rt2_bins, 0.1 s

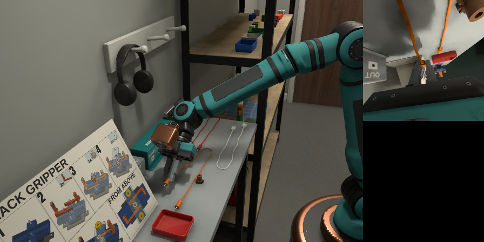R 629 470 56, -9 77 -63, -99 -12 0, 12. Camera 157 1160 682, 46 -76 -45, -86 -50 -3

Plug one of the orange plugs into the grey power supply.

0 129 128 130 125 128 117 254
